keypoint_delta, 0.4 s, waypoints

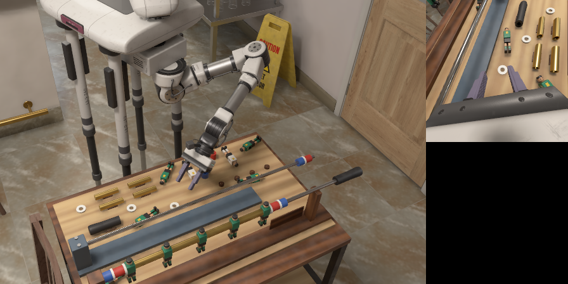R -51 1250 1140, -47 70 -54, -79 -6 61, 46. Base. Camera 1371, 3 68 74, 100 -4 0

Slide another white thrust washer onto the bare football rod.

R463546476497498500502506507 B500500500
